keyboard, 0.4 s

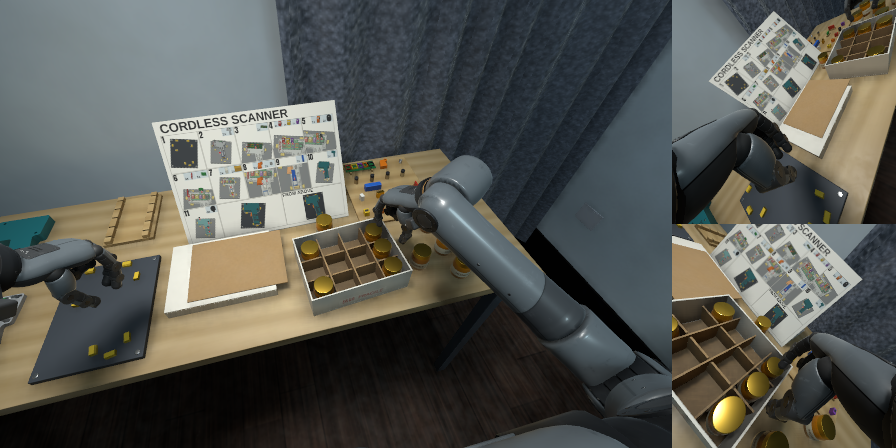R 127 505 446, 1 100 0, -56 0 83, 31, tips 17 14 123, 26 79 125, 6 44 69, -13 40 63. L -390 448 258, 0 100 -2, -29 -2 -96, 20, tips 16 -29 123, 25 -65 125, 6 -65 125, -13 -40 67. Base. Camera 612, 0 74 67, 100 0 0

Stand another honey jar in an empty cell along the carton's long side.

R> d78 r9 w41 e7 x2 thumb 0 1 0 index 0 -1 0 middle 0 0 3 ring 0 0 2 L> x1
